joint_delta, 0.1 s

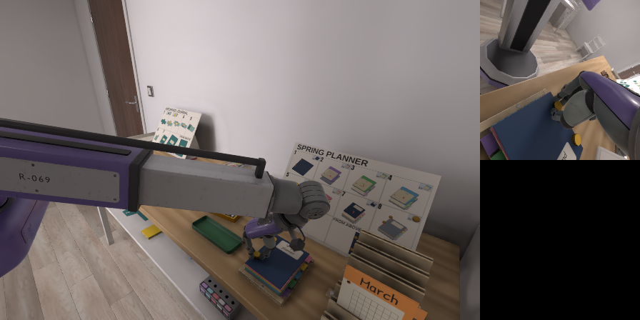R joints 24 79 226 20 -112 -156, 610 -190 55, 6 8 -99, -67 74 2, 12, tips 15 33 122, 23 60 122, 5 61 123, -8 29 68, -17 31 59. Torso joints 693. Base. Camera 345 -559 517, 46 80 -38, 87 -49 1

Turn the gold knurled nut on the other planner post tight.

R525497479577565643488t501512496i499495499m501492497r500499497l500501499
